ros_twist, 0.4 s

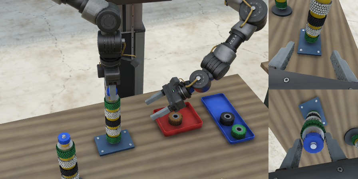R 527 -143 1029, 0 0 -100, 100 -2 0, 47. L 523 4 917, 2 -87 -49, -100 -2 0, 74. Camera 1532 -260 1890, -75 15 -64, 19 98 1

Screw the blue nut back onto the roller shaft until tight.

right_twist: {linear: {x: -0.001, y: 0.001, z: 0.001}, angular: {x: 0.00, y: 0.00, z: 2.07}}
right_gripper: {position: 0.047}
left_twist: {linear: {x: 0.000, y: 0.000, z: 0.000}, angular: {x: 0.00, y: 0.00, z: 0.00}}
left_gripper: {position: 0.074}
